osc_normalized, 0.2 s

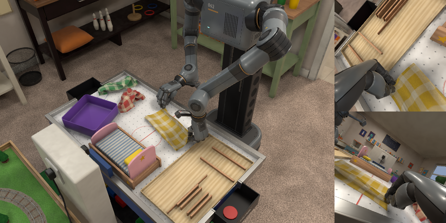R 455 -81 31, 60 3 -80, 79 -18 58, 0, tips 14 44 122, 24 48 124, 6 51 127, -13 47 121. L 522 155 30, -12 -55 -83, -17 -81 56, 0, tips 16 -39 124, 24 -51 125, 6 -48 125, -13 -48 121. Base. Camera 1227 751 1070, -50 -52 -69, -70 72 -4

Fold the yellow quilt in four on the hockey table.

[-0.001, 0.002, -0.001, 0.000, 0.000, 0.000, 0.95, -0.013, -0.160, 0.045, 0.013, 0.137, 0.032, 0.000, 0.103, 0.021, -0.008, 0.084, 0.004, 0.000, 0.000, 0.000, 0.000, 0.000, 0.000, 0.95, -0.012, 0.158, 0.043, 0.013, -0.137, 0.035, 0.000, -0.115, 0.019, -0.008, -0.081, 0.004, 0.000, 0.000, 0.000]
